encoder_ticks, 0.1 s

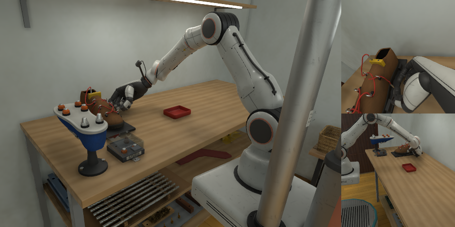R joints 1 39 86 48 59 -51, 720 212 36, -31 68 -66, 95 23 -20, 4, tips 24 48 155, 26 85 157, 9 62 106, -14 57 94, -30 55 85. Torso joints 390. Base. Camera -253 597 445, 75 -55 -37, -58 -82 4
2058,2493,3031,2591,2719,1472,4,24,48,155,26,85,157,9,62,106,-14,57,94,-30,55,85,390,0,0,2048

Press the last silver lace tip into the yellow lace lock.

2039,2487,3023,2540,2700,1555,4,24,49,155,25,85,157,9,62,106,-14,58,94,-30,55,84,390,0,0,2048
